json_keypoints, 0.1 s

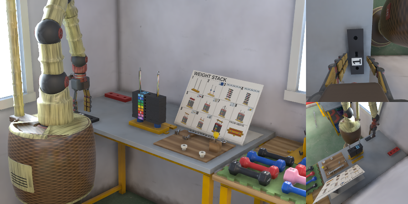R 355 177 767, 1 0 -100, -100 3 -1, 68. Base. Camera -1257 -1561 1562, 75 58 -30, 62 -79 1
{"arm": {"points": [354.4, 177.4, 887.4, 399.2, 176.2, 767.8, 311.7, 178.6, 767.0]}, "base": [0.0, 0.0, 0.000]}

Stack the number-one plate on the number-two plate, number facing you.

{"arm": {"points": [356.4, 176.7, 873.9, 401.2, 175.7, 754.3, 313.6, 177.4, 753.6]}}
